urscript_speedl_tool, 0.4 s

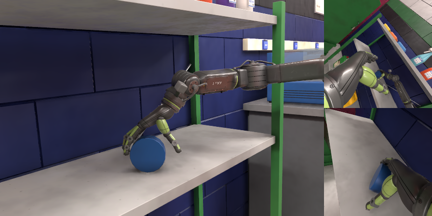R -39 247 771, 0 97 -23, -100 0 2, 96, tips 15 -26 115, 21 120 115, 4 120 117, -13 121 113, -28 117 92. L 325 12 449, -46 -6 89, 89 -3 46, 96, tips 15 12 123, 21 -106 124, 4 -106 125, -13 -107 122, -28 -104 102. Camera 1151, -1 15 99, 100 5 0

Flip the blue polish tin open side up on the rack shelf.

speedl(in_tool([0.000, 0.001, -0.005, 0.00, 0.71, 0.01]), a=5) # right
rq_move(0) # right
set_thumb([0.000, 0.000, 0.000]) # right
set_index([0.000, 0.000, 0.000]) # right
set_middle([0.000, 0.000, 0.000]) # right
set_ring([0.000, 0.000, 0.000]) # right
set_little([0.000, 0.000, 0.000]) # right
speedl(in_tool([0.000, 0.000, 0.000, 0.00, 0.00, 0.00]), a=5) # left
rq_move(0) # left
set_thumb([0.000, 0.000, 0.000]) # left
set_index([0.000, 0.000, 0.000]) # left
set_middle([0.000, 0.000, 0.000]) # left
set_ring([0.000, 0.000, 0.000]) # left
set_little([0.000, 0.000, 0.000]) # left
